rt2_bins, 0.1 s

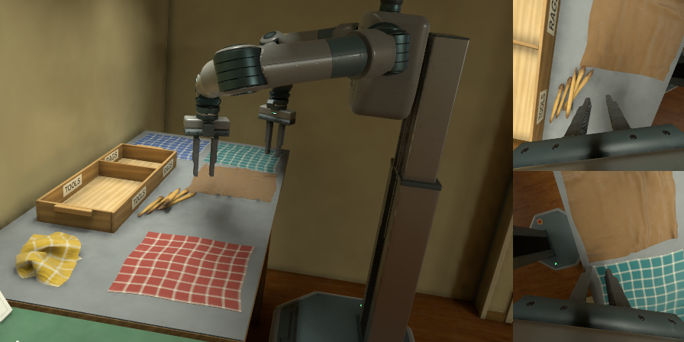R 360 -155 83, 0 0 -100, 92 -40 0, 32. L 536 204 105, 0 0 -100, -93 -37 0, 36. Base. Camera 254 1526 604, 9 -94 -34, -99 -13 10

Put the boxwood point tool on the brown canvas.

0 129 126 130 128 128 141 192 138 132 127 128 129 114 189 128 128 128
